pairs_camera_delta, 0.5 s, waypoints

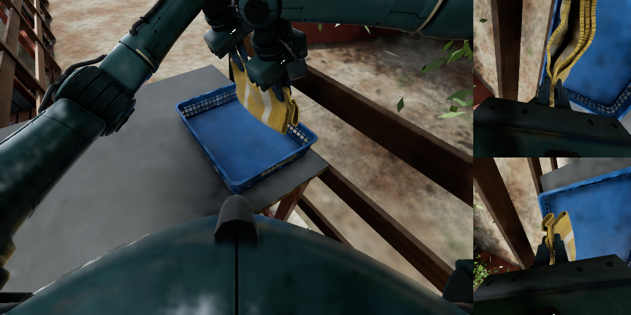R 109 -149 451, 35 38 86, -76 65 2, 10. L 18 -258 535, 37 37 85, -75 66 4, 9. Base. Head 0 52. Camera 1242, 0 -62 -79

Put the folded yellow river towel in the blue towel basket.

R: position x=-6 y=+44 z=+49 rotation rx=+0.6 ry=+0.8 rz=-0.4 grip=-4 | L: position x=-6 y=+42 z=+49 rotation rx=+0.0 ry=+0.3 rz=-0.4 grip=-4 | base forward=+0 left=+0 turn_left=+0.0
